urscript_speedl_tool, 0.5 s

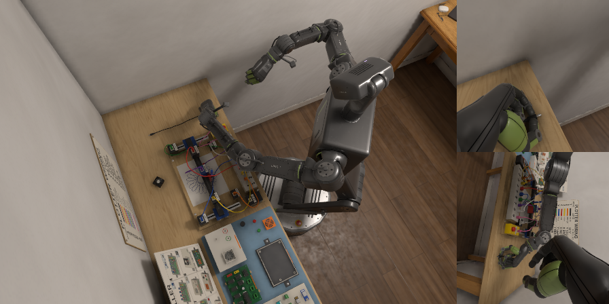R 129 1209 867, -64 74 20, -29 1 -96, 7, tips 15 31 124, 16 62 125, 6 44 74, -10 40 66, -21 39 60. L -23 1429 817, 34 93 16, 43 0 -90, 0, tips 18 -35 105, 19 -55 107, 6 -43 67, -10 -40 60, -21 -40 54. Base. Camera 1424, 3 92 38, 100 -3 0

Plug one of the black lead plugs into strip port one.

speedl(in_tool([0.000, 0.000, 0.000, 0.00, 0.00, 0.00]), a=5) # right
rq_move(237) # right
set_thumb([0.000, 0.000, 0.000]) # right
set_index([0.000, 0.000, 0.000]) # right
set_middle([0.000, 0.000, 0.000]) # right
set_ring([0.000, 0.000, 0.000]) # right
set_little([0.000, 0.000, 0.000]) # right
speedl(in_tool([0.013, 0.002, -0.033, 0.00, 0.00, 0.00]), a=5) # left
rq_move(253) # left
set_thumb([0.000, 0.001, 0.002]) # left
set_index([0.000, 0.000, 0.000]) # left
set_middle([0.000, -0.002, -0.003]) # left
set_ring([-0.002, -0.003, -0.002]) # left
set_little([-0.001, -0.002, -0.002]) # left
set_base([0.000, 0.000, 0.000])
